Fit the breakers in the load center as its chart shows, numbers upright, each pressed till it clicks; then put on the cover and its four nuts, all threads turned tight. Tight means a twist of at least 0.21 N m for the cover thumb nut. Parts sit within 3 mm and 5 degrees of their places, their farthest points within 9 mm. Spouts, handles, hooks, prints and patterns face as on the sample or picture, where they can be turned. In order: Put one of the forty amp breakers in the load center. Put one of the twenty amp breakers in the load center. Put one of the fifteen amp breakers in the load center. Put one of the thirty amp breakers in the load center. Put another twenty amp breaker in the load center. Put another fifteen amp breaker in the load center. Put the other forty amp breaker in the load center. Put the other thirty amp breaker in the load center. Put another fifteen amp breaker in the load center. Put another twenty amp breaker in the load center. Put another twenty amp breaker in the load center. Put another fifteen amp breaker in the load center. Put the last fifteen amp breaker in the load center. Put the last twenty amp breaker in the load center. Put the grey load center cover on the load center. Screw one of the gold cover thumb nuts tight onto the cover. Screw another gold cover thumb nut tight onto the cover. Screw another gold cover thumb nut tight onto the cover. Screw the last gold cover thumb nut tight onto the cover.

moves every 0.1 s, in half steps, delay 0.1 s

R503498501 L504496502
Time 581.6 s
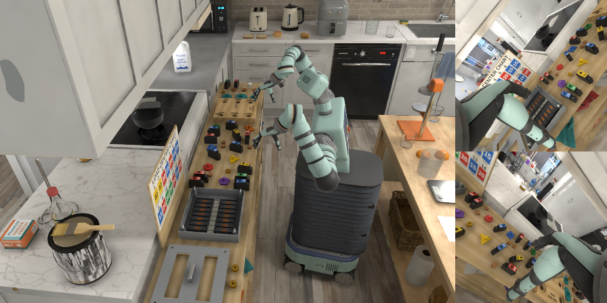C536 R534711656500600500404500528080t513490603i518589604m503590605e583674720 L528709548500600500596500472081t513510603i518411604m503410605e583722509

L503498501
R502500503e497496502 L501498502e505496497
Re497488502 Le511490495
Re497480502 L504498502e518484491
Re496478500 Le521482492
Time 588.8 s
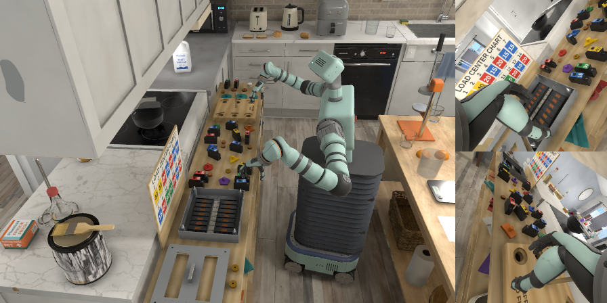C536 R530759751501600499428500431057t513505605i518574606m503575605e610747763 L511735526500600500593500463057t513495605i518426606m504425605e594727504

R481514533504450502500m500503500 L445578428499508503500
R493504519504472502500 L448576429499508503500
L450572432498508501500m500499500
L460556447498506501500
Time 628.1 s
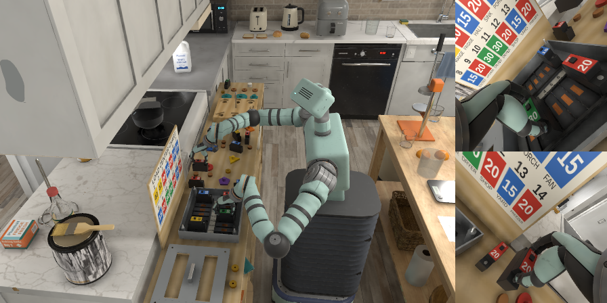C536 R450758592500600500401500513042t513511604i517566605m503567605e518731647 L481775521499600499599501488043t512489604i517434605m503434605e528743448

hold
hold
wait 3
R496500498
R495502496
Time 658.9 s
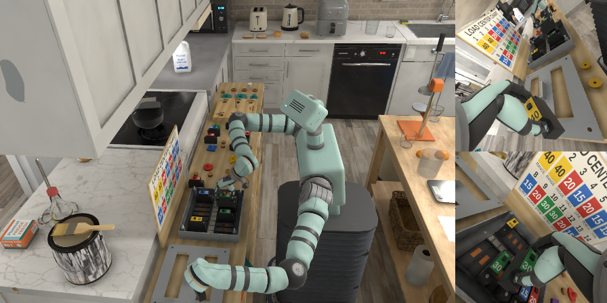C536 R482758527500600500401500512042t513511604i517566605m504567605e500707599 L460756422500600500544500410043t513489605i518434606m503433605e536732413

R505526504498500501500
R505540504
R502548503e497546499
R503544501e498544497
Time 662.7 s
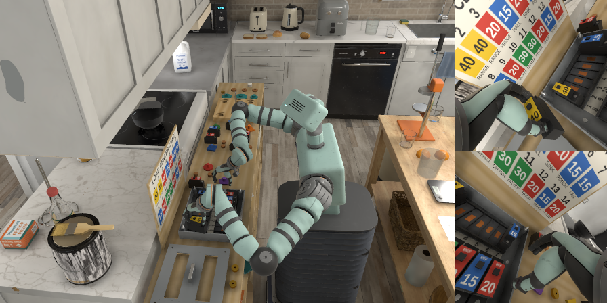C536 R478764561499600499410500543059t513503604i517575605m503575605e505706625 L454756495500600498594499466043t512489605i518434606m503433605e514735429

R490498622502534499500e545500583 L495500593501472502500t502479496
R491498624503534501500e550504580 L497506563501480502500
R490498622503534501500 L500504531
R490498620500534500500 L503498508
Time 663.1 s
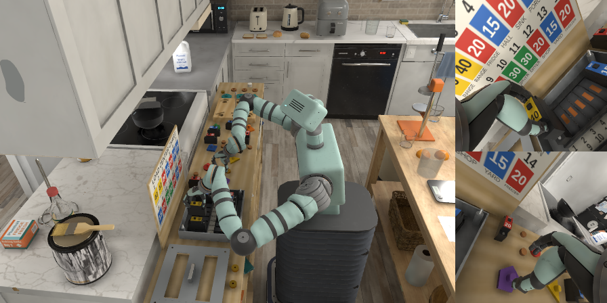C536 R475764589499600499424500564059t513503604i517575605m503575605e515705644 L452757516500600498599500486043t512489605i518434606m503433605e500734446

R490498620500534500500
R490498620502534499500 L503496498
R489496618503534501500
R487498619503532501500
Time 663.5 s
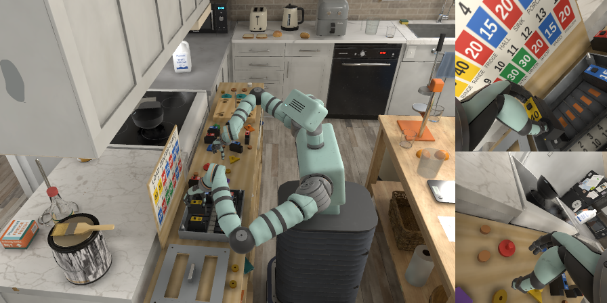C536 R472764616500600499443501582059t513503604i517575605m503575605e528704657 L452757517500600498599500487043t512489605i518434606m503433605e500734447

R489498621502532499500
R490498620500534500500
R489496618501534502500
R489496618503532501500
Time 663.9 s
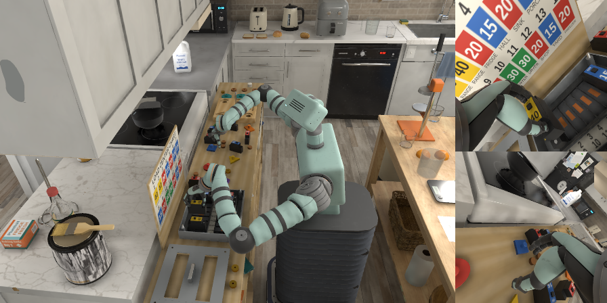C536 R469764643500600499466501594059t513503604i517575605m503575605e537704664 L452757517500600498599500487043t512489605i518434606m503433605e500734447

R489496618503532501500
R489496618501532502500
R488496616501534502500
R488498616503534501500
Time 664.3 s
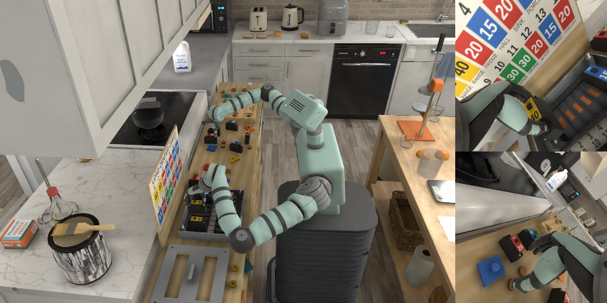C536 R466764670500600499491501600059t513503604i517575605m503575605e541706666 L452757517500600498599500487043t512489605i518434606m503433605e500734447

R489502613503532501500
R490510603501528502500
R493524568501518502500
R496536531503510501500
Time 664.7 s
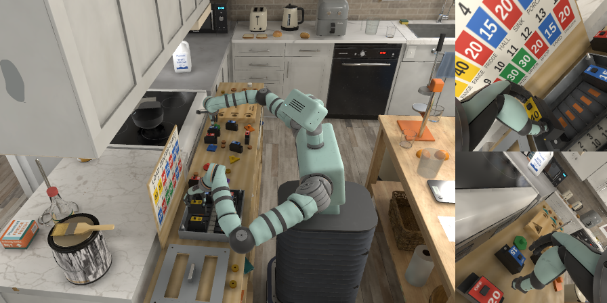C536 R463766696500600499515501599059t513503604i517575605m503575605e535711663 L452757517500600498599500487043t512489605i518434606m503433605e500734447

R498524508
hold
hold
hold
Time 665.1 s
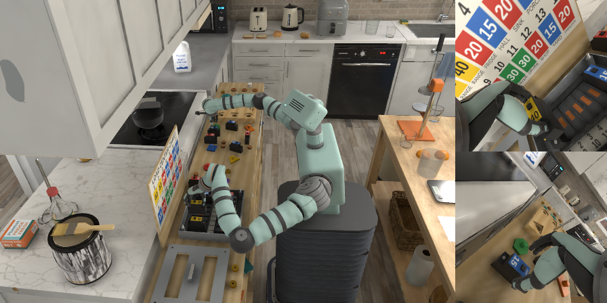C536 R463771700500600500520500598059t513503604i517575605m503575605e532714661 L452757517500600498599500487043t512489605i518434606m503433605e500734447

hold
hold
R501496494 L501498497
R500494493 L501498494
hold
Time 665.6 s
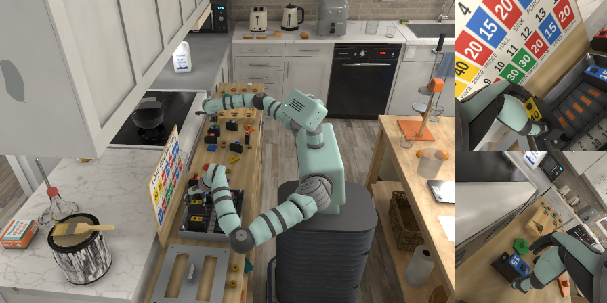C536 R463771700500600500520500598059t513503604i517575605m503575605e532714661 L452757517500600498599500487043t512489605i518434606m503433605e500734447

hold
hold
R502502496t500505500i500495500m500497500 L503510501
R502508496t500507500i500494500m500495500 L503526501
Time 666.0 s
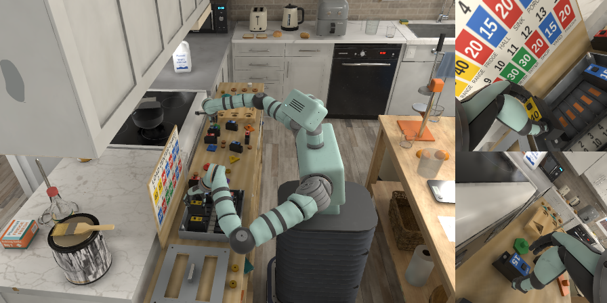C536 R462771700500600500520500598059t513503604i517575605m503575605e531714661 L452758517500600498599500487043t512489605i518434606m503433605e500734446

R503508498i500494500 L503540498498498501500
R503508498t500506500i501494500m500495500 L503546498
R502508496t500505500i501495500m500495500 L502544499
R502508496t500504500i500495500 L502534499
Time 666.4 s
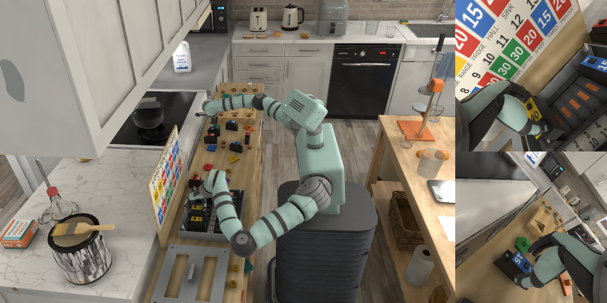C536 R462774699500600500520500598047t513510604i517568605m504570605e531716661 L452766517500600497599500488043t512489605i518434606m503433605e501739447

R503510498t500504500i500495500m500496500 L503520498
R503510498t500504500i500496500m500496500 L503508498
R503512498t500504500i500496500m500496500 L502502499
R502514499t500503500i500496500m500496500
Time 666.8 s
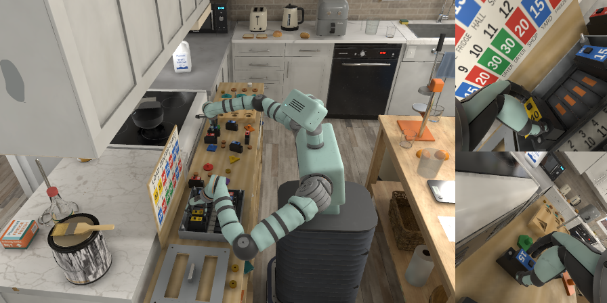C536 R462777699500600500520500598036t513515604i518562605m504565605e531717661 L452772517500600497599500488043t512489605i518434606m503433605e502743446

R502508499t500504500i500496500m500496500
R503502498i500496500m500496500
Rt500504500i500496500m500496500 L503494498
Rt500503500i500496500m500496500
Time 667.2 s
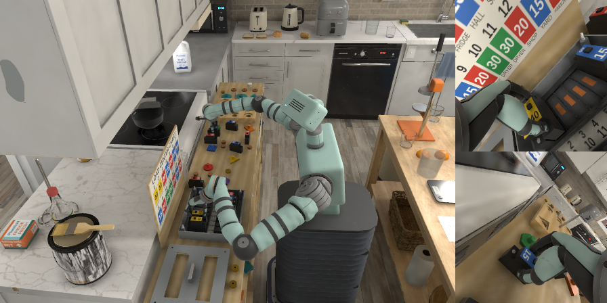C536 R462779699500600500520500598027t513519604i518558605m504560605e530718661 L452773517500600497599500488043t512489605i518434606m503433605e502743447

Rt500504500i500501500m500496500
Rt500499500m500496500
Ri500502500m500496500
Rt500505499i500496499m500499500
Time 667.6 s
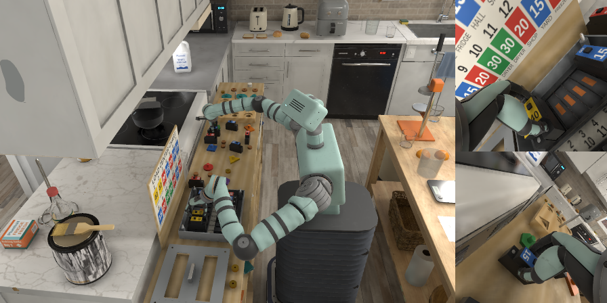C536 R462779699500600500520500598023t513520604i518557605m504556605e530718661 L452772517500600497599500488043t512489605i518434606m503433605e502743446

Rt501514497i500491498m500499499
Rt502521494i499487496m500497498
Rt501520494m500495498
Ri499487496m500494498
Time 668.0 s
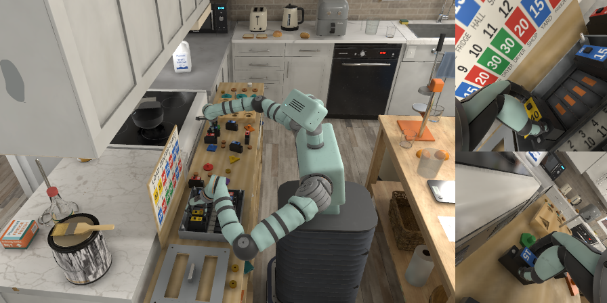C536 R462779699500600500520500598021t513522604i518555605m504556605e530718661 L452772517500600497599500488043t512489605i518434606m503433605e502743446

hold
R504494500
hold
hold
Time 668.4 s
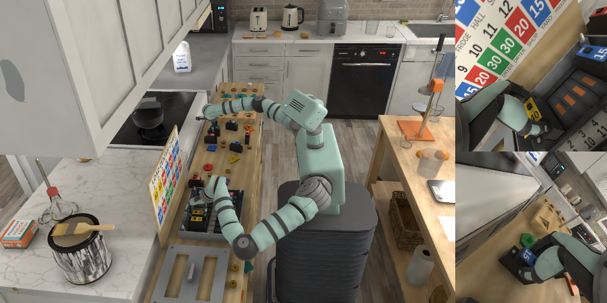C536 R463779700500600500520500598020t512523604i517555605m503556605e531718661 L452772517500600497599500488043t512489605i518434606m503433605e502743446

hold
R502480496 L501500497502500499500
R502462496 L501502497
R503444498 L503506498
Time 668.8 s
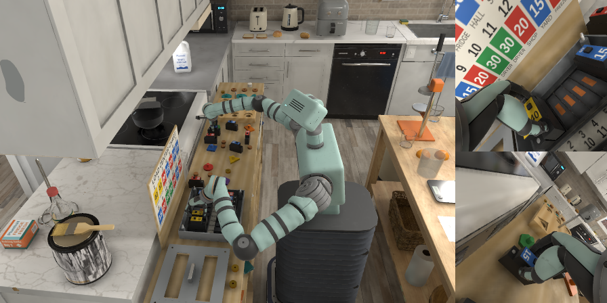C536 R463777700500600500520500598020t512523604i517555605m503555605e531718661 L452773517500600498599500488043t512489605i518434606m503433605e503743446

R503430498 L503510498501502502500
R505426497 L503514498t503478496m501509497
R502428496 L503516498
R501442497 L503522498
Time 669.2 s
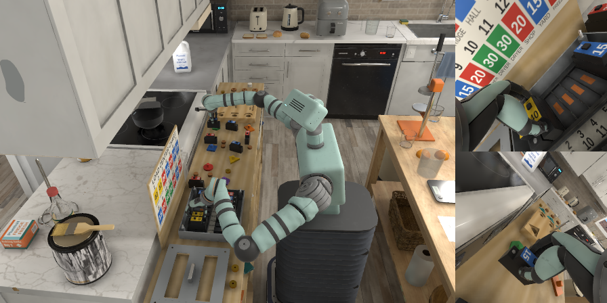C536 R463763700499600500520500598020t512523604i517555605m503555605e533712662 L452775517499600499599501487043t513489605i518434606m503433605e503744446

R501458497 L502528496
R498476497 Lt501479496m500507499
hold
hold
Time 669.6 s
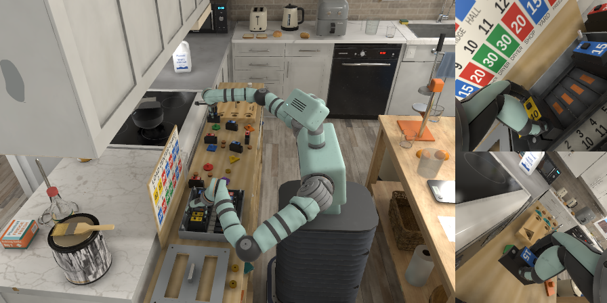C536 R463756700499600500520500598020t512523604i517555605m503555605e532709661 L452775517499600499599501487043t513488604i518433605m503433605e504745446

hold
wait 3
R495496496
hold
hold
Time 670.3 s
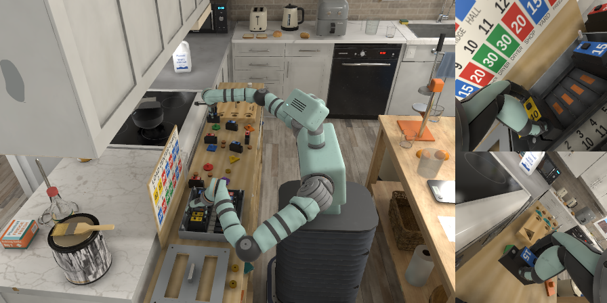C536 R463756699500600500520500598020t512523604i517555605m503555605e532709661 L452775517499600499599501487043t513489604i518433605m503433605e504745446

hold
L503516498t501488499i500508499m500504500
L503506498t500499500i500501500m500501500
L501500497t500501500i500499500m500499500
L503494498t500502500i500498500m500498500
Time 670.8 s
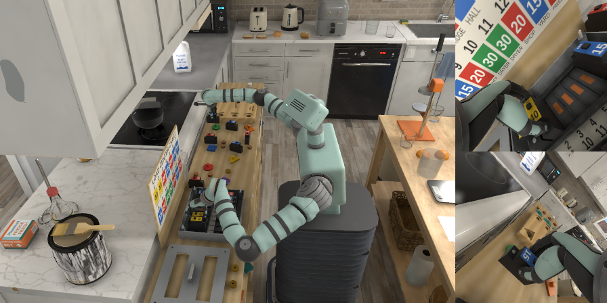C536 R462756699500600500520500598020t512523604i517555605m503555605e532709661 L452775517499600499599501487043t513489604i518433605m503433605e504745446

L505474497t500501500i500497500m500497500
L503452505t500502500i500497500m500497500
L500446533t500507500i500493500m500493500
R503496498 L495454567t500506500
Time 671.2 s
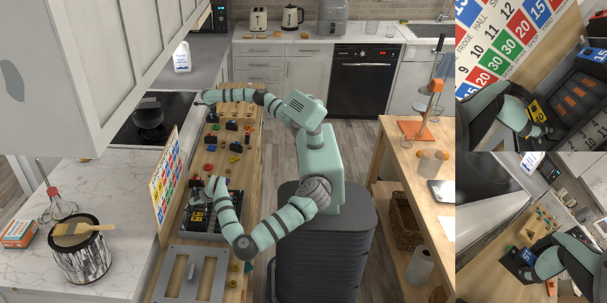C536 R462756699500600500520500598020t512523604i517555605m503555605e532709661 L452770518499600498599501487049t513492604i518431605m503430605e502742446

L492472597502500499500t500504500
L490488612
L489496618501502502500
L489498618
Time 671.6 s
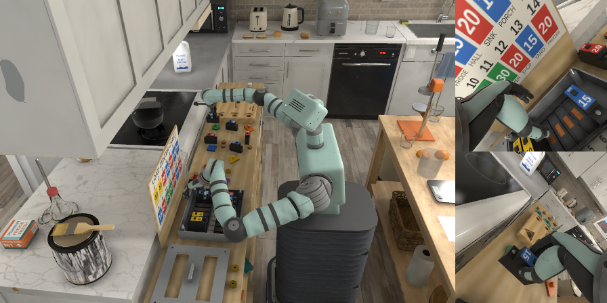C536 R462756700500600500520500598020t512523604i517555605m503555605e532709661 L449764538500600499599500487060t513497604i518425605m503424605e494738465

L491498617503502501500m501500500
L491498617
L491504614
L492510604502502503500
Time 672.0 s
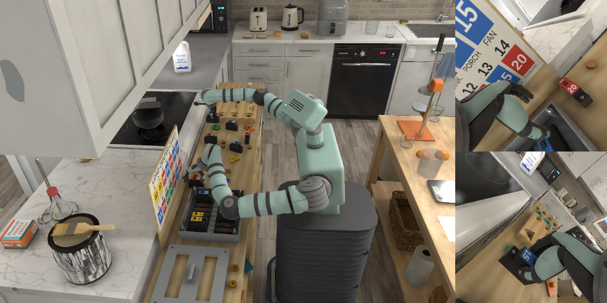C536 R462756699500600500520500598020t512523604i517555605m503555605e532709661 L446764564501600499599499486061t513497604i518424605m504424605e491735491

L494524570
Rt503519494m500494498 L499536532
L501524509
L502506499
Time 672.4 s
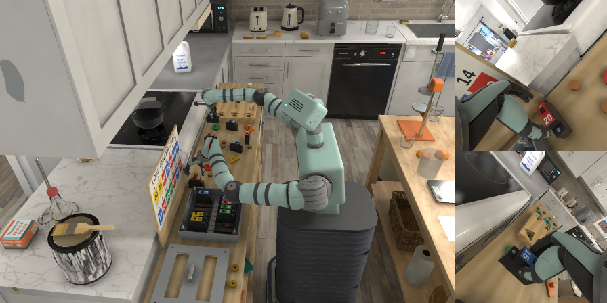C536 R462756700500600500520500598020t512523604i517555605m503555605e532709661 L445769581500600499599500485061t513497604i518424605m504424605e495734507

hold
hold
L503516498t500497500i500503500m500503500
L502534496t500494500i500505500m500505500
